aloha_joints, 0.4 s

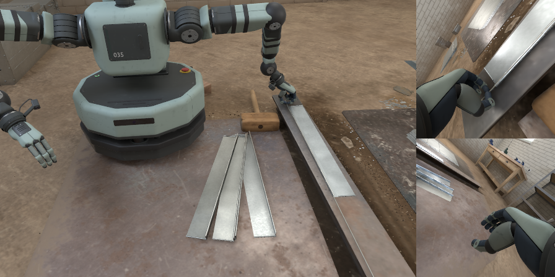R joints 126 58 29 111 4 -9 -77, 499 -198 259, 10 28 -96, 71 65 26, 36, tips 13 15 104, 18 63 105, 3 64 105, -10 65 102. L joints 150 81 -98 98 -39 35 -3, -47 639 73, 0 -1 -100, -4 -100 1, 0, tips 15 -32 90, 16 -43 91, 5 -36 59, -8 -34 53. Torso joints 44. Camera 1231 201 797, -82 5 -57, 8 100 -3
[2.616, 1.413, -1.713, 1.710, -0.688, 0.612, -0.052, 0.00, 0.015, -0.032, 0.090, 0.016, -0.043, 0.091, 0.005, -0.036, 0.059, -0.008, -0.034, 0.053, 2.202, 1.010, 0.498, 1.937, 0.063, -0.156, -1.351, 0.44, 0.013, 0.015, 0.104, 0.018, 0.063, 0.105, 0.003, 0.064, 0.105, -0.010, 0.065, 0.102, 0.044]

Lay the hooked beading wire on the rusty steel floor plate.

[2.606, 1.402, -1.711, 1.649, -0.674, 0.554, -0.010, 0.00, 0.015, -0.037, 0.089, 0.017, -0.038, 0.089, 0.005, -0.036, 0.059, -0.008, -0.034, 0.053, 2.202, 1.010, 0.498, 1.937, 0.063, -0.157, -1.351, 0.44, 0.013, 0.015, 0.104, 0.018, 0.064, 0.105, 0.003, 0.064, 0.105, -0.010, 0.065, 0.102, 0.044]
